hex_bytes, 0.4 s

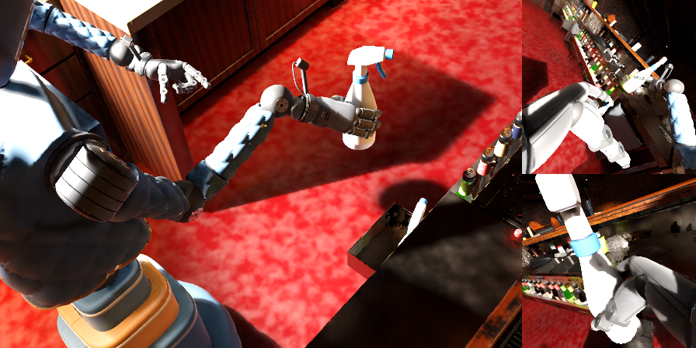R 124 983 960, 54 59 60, 74 0 -67, 72, tips 17 -1 124, 27 87 125, 6 89 124, -16 87 121. L -312 1016 1103, 40 23 -88, -88 -16 -44, 71, tips 17 13 122, 29 -105 124, 6 -44 75, -13 -40 66. Camera 1626, -9 78 62, 99 11 0

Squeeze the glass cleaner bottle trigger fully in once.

8137F87FA8008008006688008008008008008008008008008008008008178067FC800800800434800800800800800800800800800800800800
